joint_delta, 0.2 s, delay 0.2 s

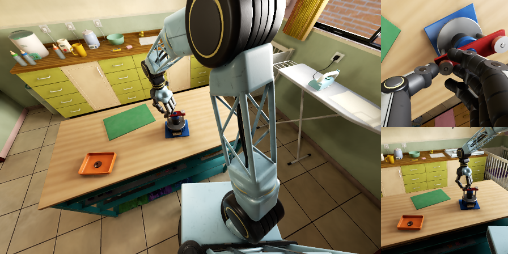R joints -30 25 4 103 -4 55 148, 594 330 192, -2 -5 -100, -38 -92 6, 23, tips 0 -22 176, 30 13 177, 0 24 179, -30 12 176. Torso joints 521. Camera 14 201 784, 61 -2 -79, -4 -100 0

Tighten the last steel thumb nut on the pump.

R500501499500499499500504t500498500i500502500m500502500r500504500
